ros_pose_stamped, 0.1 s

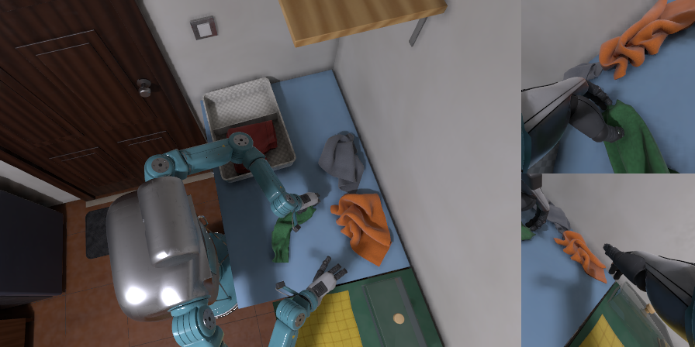R 520 -242 903, 36 10 -93, 89 24 38, 0, tips 64 96 80, 23 81 105, 5 85 111. L 557 34 817, 0 0 -100, -97 -24 0, 50, tips 15 -14 124, 21 -79 125, 4 -80 126. Base. Camera 358 -256 2044, 5 37 -93, 95 -32 -7
right_pose: {position: {x: 0.5200, y: -0.2423, z: 0.9032}, orientation: {x: 0.597, y: 0.779, z: 0.153, w: 0.117}}
right_gripper: {position: 0.0000}
right_thumb: {thumb_x: 0.0641, thumb_y: 0.0959, thumb_z: 0.0801}
right_index: {index_x: 0.0235, index_y: 0.0807, index_z: 0.1050}
right_middle: {middle_x: 0.0045, middle_y: 0.0845, middle_z: 0.1113}
left_pose: {position: {x: 0.5570, y: 0.0345, z: 0.8171}, orientation: {x: 0.789, y: -0.615, z: -0.002, w: 0.000}}
left_gripper: {position: 0.0501}
left_thumb: {thumb_x: 0.0151, thumb_y: -0.0143, thumb_z: 0.1243}
left_index: {index_x: 0.0211, index_y: -0.0792, index_z: 0.1251}
left_middle: {middle_x: 0.0038, middle_y: -0.0796, middle_z: 0.1255}
base: {forward: 0.0000, left: 0.0000, turn_left: 0.000}

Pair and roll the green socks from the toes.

right_pose: {position: {x: 0.5199, y: -0.2423, z: 0.9034}, orientation: {x: 0.597, y: 0.779, z: 0.153, w: 0.117}}
right_index: {index_x: 0.0235, index_y: 0.0806, index_z: 0.1049}
right_middle: {middle_x: 0.0045, middle_y: 0.0846, middle_z: 0.1113}
left_pose: {position: {x: 0.5544, y: 0.0345, z: 0.8151}, orientation: {x: 0.788, y: -0.615, z: -0.002, w: -0.002}}
left_gripper: {position: 0.0402}
left_thumb: {thumb_x: 0.0151, thumb_y: -0.0192, thumb_z: 0.1243}
left_index: {index_x: 0.0211, index_y: -0.0742, index_z: 0.1251}
left_middle: {middle_x: 0.0038, middle_y: -0.0747, middle_z: 0.1255}
base: {forward: -0.0001, left: 0.0000, turn_left: 0.000}
